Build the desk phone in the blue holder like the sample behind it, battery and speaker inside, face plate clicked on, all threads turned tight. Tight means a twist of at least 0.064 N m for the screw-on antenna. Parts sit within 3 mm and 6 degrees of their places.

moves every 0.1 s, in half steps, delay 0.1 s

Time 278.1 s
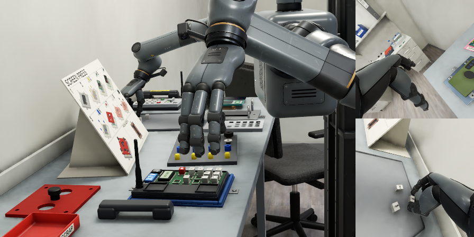C513 R448608747497600497421496439015t517525623i525568625m506544574r487540566e534530720 L509554449501600500540500592096t517513622i529394623m506393625r482393621e596554478

Rt500504500i500497500
Rt500506500i500495500
Ri500495500
Rt500505500i500495500
Rt500504500i500495500
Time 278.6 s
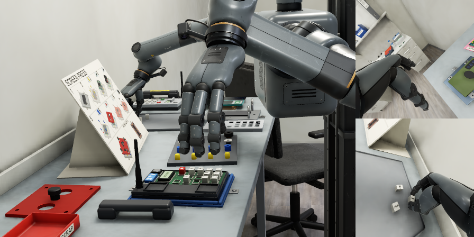C513 R447608747497600497421496439007t517530624i525563625m506544574r487540566e534530720 L509554449501600500540500592096t517513622i529394623m506393625r482393621e596554478

Rt500504500i500494500
Rt501502499i500496499
Rt501503499i500496498m500500498r500500498
Rm500500497r500500497
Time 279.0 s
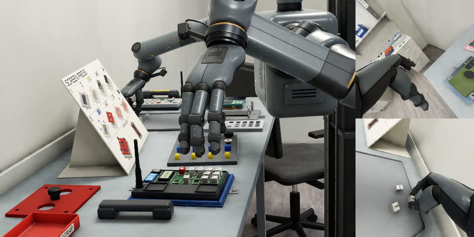C513 R447608747497600497421496439005t517531624i525561626m506544574r487540566e534530720 L509554449501600500540500592096t517513622i529394623m506393625r482393621e596554478

hold
Rm500500497r500500497
hold
hold
R500480500
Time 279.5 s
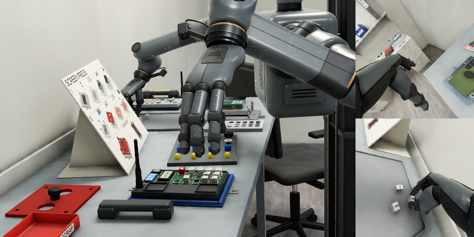C513 R448608747497600497421496439005t517531624i525561625m506544570r487540562e534530720 L509554449501600500540500592096t517513622i529394623m506393625r482393621e596554478

R500458500
R500432500
R499414499
R499392501
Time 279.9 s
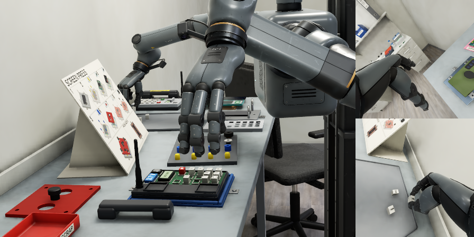C513 R447598747497600497421496439005t517531624i525561625m506544570r487540562e536526721 L509554449501600500540500592096t517513622i529394623m506393625r482393621e596554478

R500378500
R499370496
R498374487
R501390459500498497500
